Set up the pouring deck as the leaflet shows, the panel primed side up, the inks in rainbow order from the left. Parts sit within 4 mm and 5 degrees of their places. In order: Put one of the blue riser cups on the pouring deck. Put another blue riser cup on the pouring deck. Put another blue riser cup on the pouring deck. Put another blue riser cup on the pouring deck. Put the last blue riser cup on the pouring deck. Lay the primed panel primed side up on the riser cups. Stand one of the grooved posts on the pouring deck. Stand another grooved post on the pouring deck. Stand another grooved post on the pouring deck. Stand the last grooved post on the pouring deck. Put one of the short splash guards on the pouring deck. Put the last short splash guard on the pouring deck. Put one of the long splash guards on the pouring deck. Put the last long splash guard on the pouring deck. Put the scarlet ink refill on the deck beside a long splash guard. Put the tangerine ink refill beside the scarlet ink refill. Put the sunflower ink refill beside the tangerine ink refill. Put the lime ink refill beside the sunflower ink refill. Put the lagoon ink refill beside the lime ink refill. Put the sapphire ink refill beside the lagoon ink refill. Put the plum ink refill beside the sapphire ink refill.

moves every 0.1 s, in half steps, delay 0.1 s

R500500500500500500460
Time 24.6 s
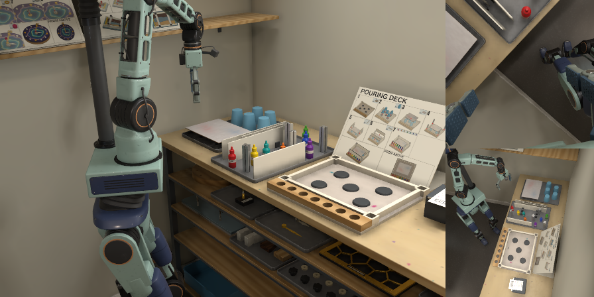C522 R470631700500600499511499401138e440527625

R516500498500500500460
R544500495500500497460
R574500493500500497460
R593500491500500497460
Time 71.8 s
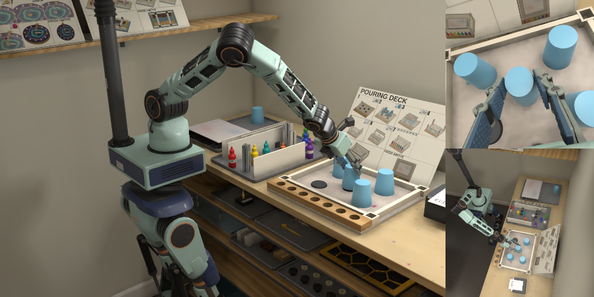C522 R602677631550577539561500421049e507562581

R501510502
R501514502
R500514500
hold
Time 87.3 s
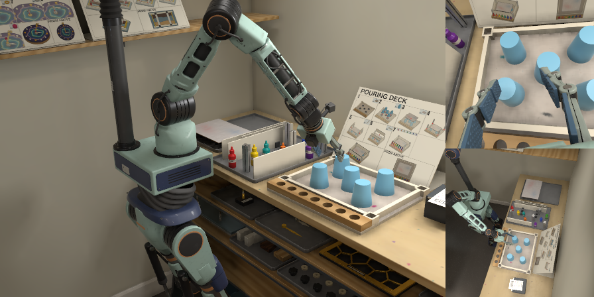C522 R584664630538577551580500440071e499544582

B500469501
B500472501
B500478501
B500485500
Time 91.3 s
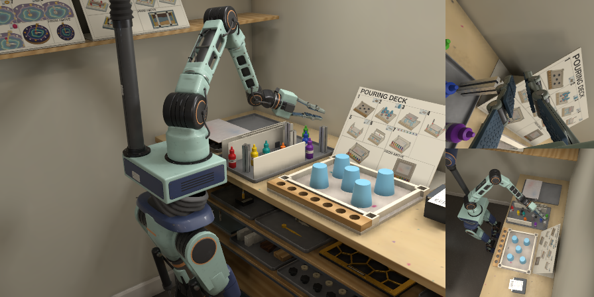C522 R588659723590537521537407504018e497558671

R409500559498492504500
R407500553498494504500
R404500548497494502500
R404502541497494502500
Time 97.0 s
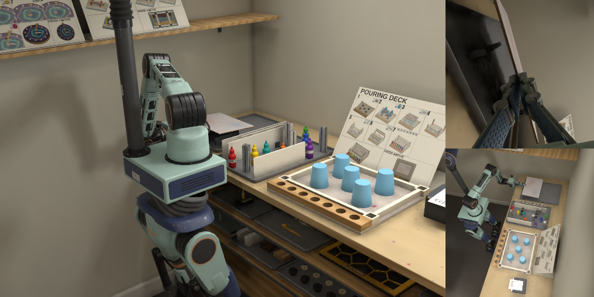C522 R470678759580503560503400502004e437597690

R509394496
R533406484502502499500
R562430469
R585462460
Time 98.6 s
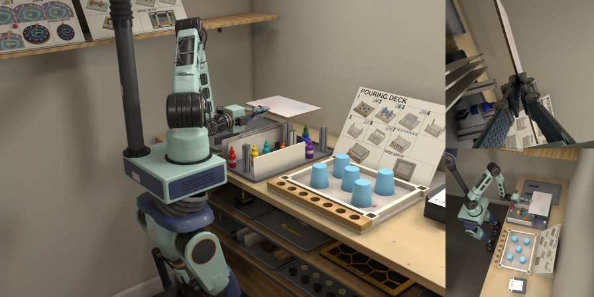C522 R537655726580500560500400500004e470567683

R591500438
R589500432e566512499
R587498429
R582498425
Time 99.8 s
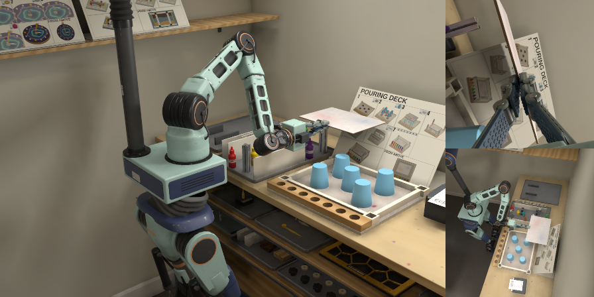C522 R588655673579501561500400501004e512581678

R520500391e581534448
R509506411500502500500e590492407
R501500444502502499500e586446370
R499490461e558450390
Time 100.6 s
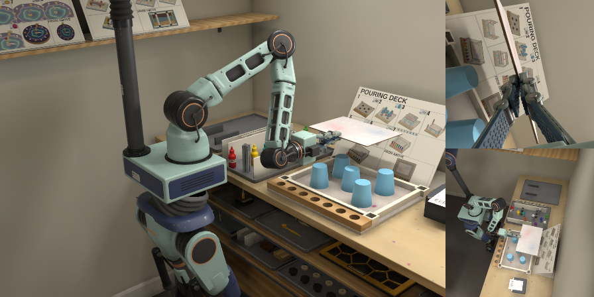C522 R590655645580500560500400500004e542576643

R478498409e536484352
R478496402e524490361
R479498414499498498500e510496386
R484500435e503496413
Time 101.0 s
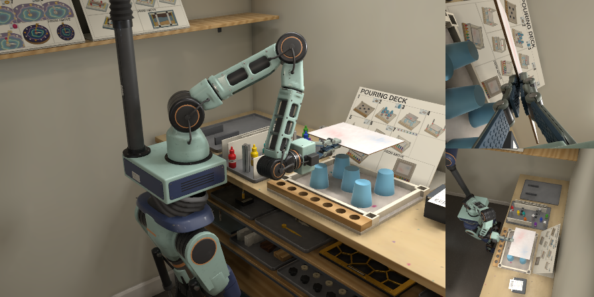C522 R586654626579500561500400500004e549573616

R490500453e498496432
R495500476e498496460
hold
R500500500
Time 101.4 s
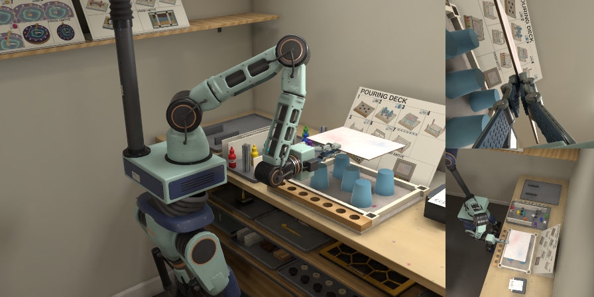C522 R584655618579500561500400500004e548573601

hold
R499502498
R498516497502498499500e507516480
R495534496e512534459
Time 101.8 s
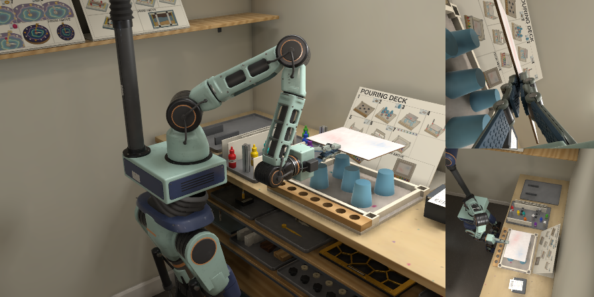C522 R584655618579500561500400500004e549573601

R496548495503498498500e517546448
R498552497e514552448
R499554498503500500500e509552448
R499552498503500500500e506548451
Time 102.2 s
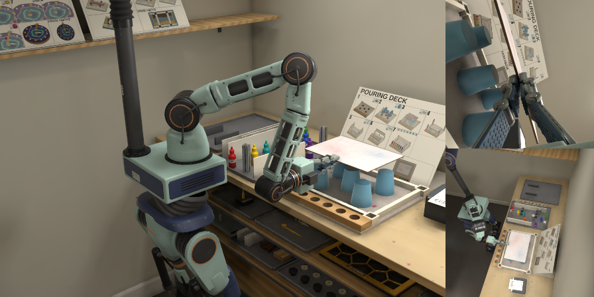C522 R583666617578498562499400498004e552582591

R500546500502498499500e502544452
R500538500502498499500e497536455
R500528500e494524462
R499520498502500499500e496518471
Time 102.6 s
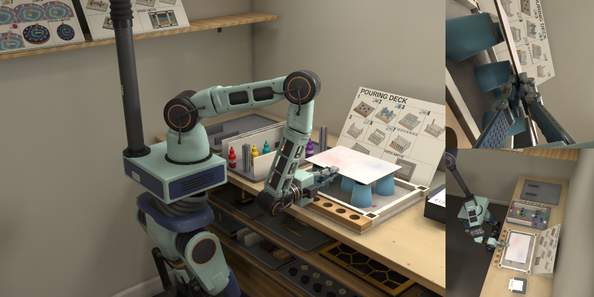C522 R583675617578497563498400497004e552592580

R499516498e497516480
R498512501e497510482
R500506500e497500485
hold
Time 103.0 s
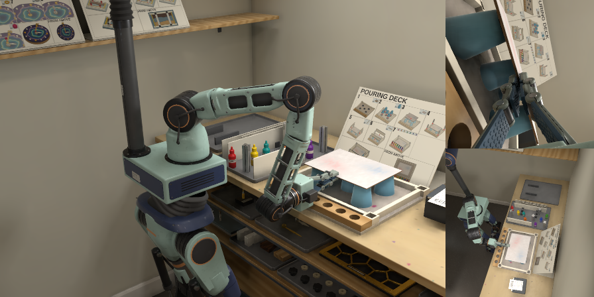C522 R583678617578496563498400497004e551596575

hold
R500502500501500502530
hold
hold
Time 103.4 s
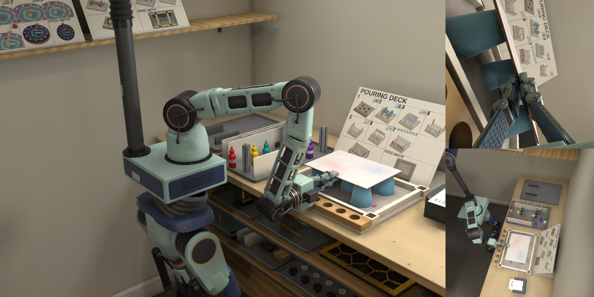C522 R583679617578497563498400497008e551596574

hold
hold
hold
R497500500
R482498486e486498468
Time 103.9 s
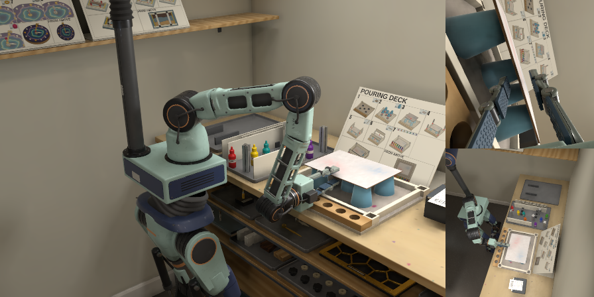C522 R583679617578497563498400496036e551596574

R463492470e468492432
R459458471e448460422
R465420486500496500500e428418429
R479398505500494497500e429394458
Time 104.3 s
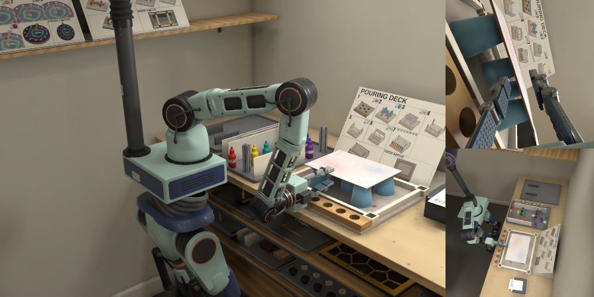C522 R577675612578496562499400496036e544592563

R493392518502494496500e446392500
R508396528500494493500
R523400535499496488500
R548424545500500483500
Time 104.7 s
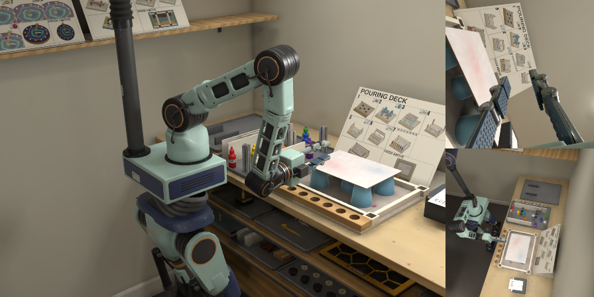C522 R575652615576495565496400496036e532569561

R570454555500506480500
R588480559499514478500
R594494557500520480500
R590500555509524486500
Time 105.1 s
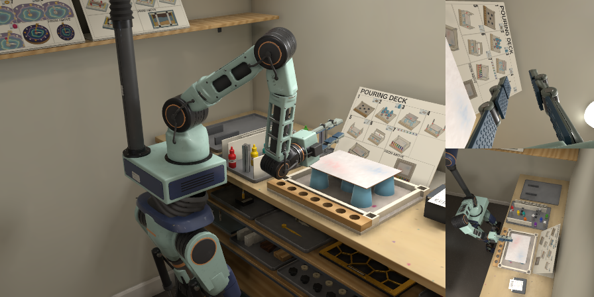C522 R589641627577485562482402498036e534564571

R591500557520524493500
R581502560525520507500e538544529
R569504564526516518500e525524527
R549504561520510527500e509494533
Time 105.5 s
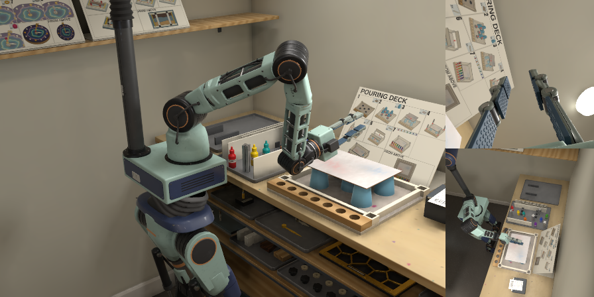C522 R609640640585475547477403489036e545575578

R537504560516506533500e497466540
R521504556514502537500e485458531
R511504556513498538500e480456520
R502504553510496537500e475452516
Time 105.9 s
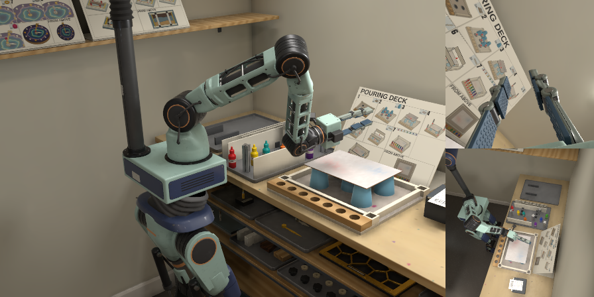C522 R617641653591489540498403477036e545571585

R493504555510494537500e472450516
R483502557507494537500e466450515
R475500558507492537500
R467502556504490536500
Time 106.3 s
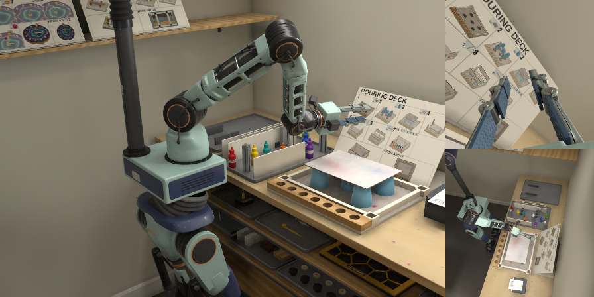C522 R616641665590510543525408470036e539561588

R463502554502490536500
R455502553503490538500
R448502548502492536500e456454515
R445502543499494536500e451454518
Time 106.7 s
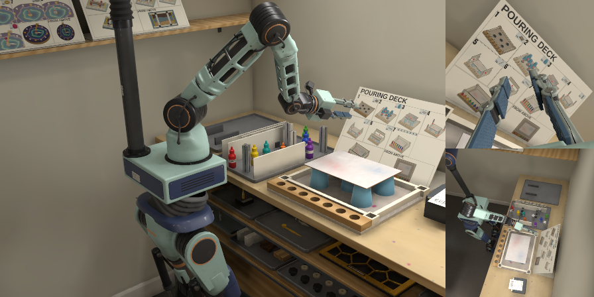C522 R608642677580533550551420470036e530550593

R441502541498494538500e446452525
R436502537496494538500e441452531
R432502530493496538500e436454537
R428502523493498538500e429456545
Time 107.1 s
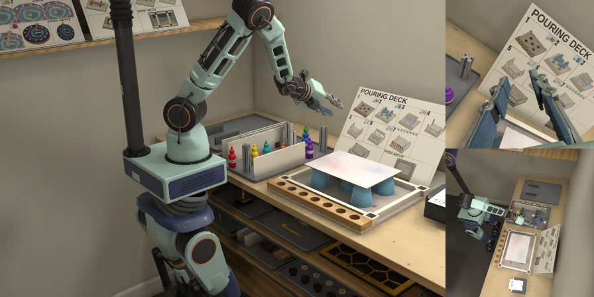C522 R595642686566554552573437473036e519540598

R424502521493500538500
R431502514492500533500
R443500510492500526500
R449500505492500523500
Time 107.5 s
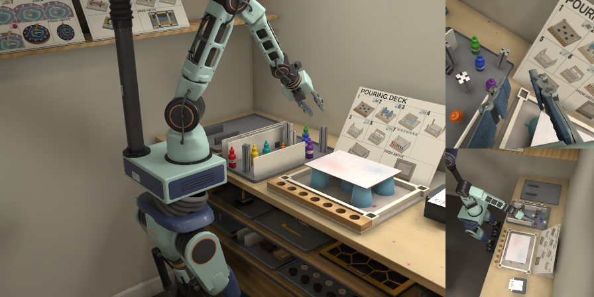C522 R579643690549572549587457476036e503531609

R445498503492502523500e442486543
R437500499489502525500e450488527
R430502492487504527500
R422504488484506529500
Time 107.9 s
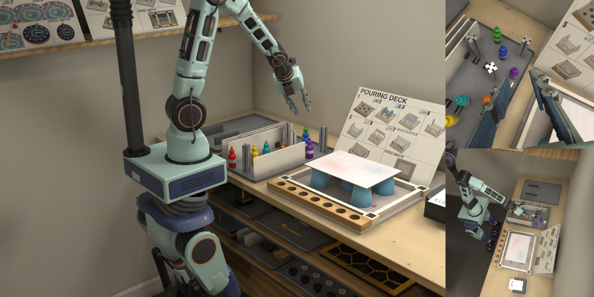C522 R566642691536583544593471477036e490527618

R414504484481508531500
R411504481478510531500
R409504477477510529500
R407508474475512526500
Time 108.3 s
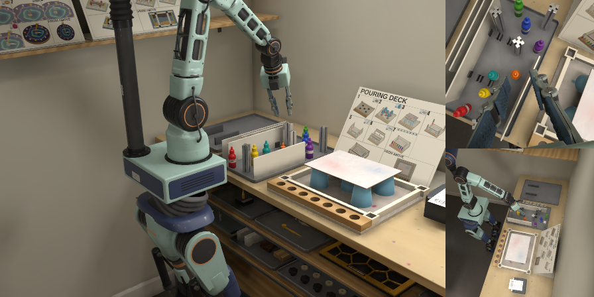C522 R548643688519593531596489474036e482526618

R408512473475514523500
R408522473474518522500
R412536475476520518500
R424562484480518510500
